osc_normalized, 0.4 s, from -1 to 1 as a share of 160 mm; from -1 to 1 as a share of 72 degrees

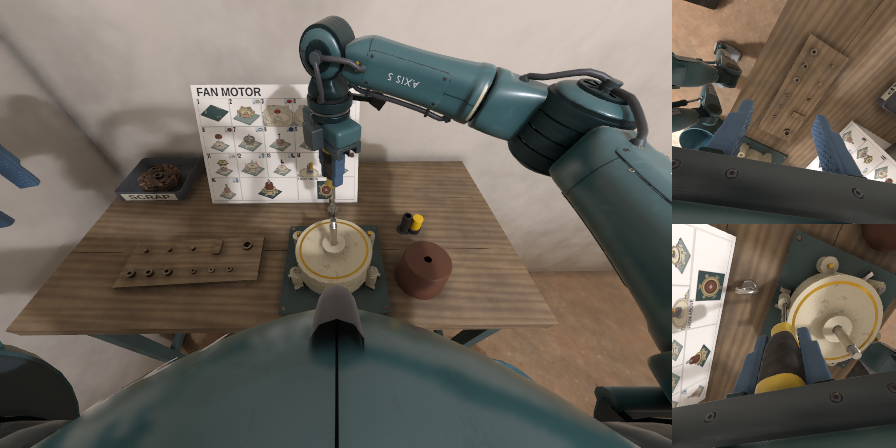R 487 9 192, 0 -1 -100, -82 -57 1, 29. L 311 390 298, 1 0 -100, 94 34 1, 62. Base. Head 0 50. Camera 106 0 493, 64 0 -77, 0 -100 0

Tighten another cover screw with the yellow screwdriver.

[-0.008, -0.009, -0.003, 0.004, 0.005, 0.687, 0.99, 0.000, 0.000, 0.000, 0.000, 0.000, 0.000, -0.12, 0.000, 0.000, 0.000, 0.000, 0.000]
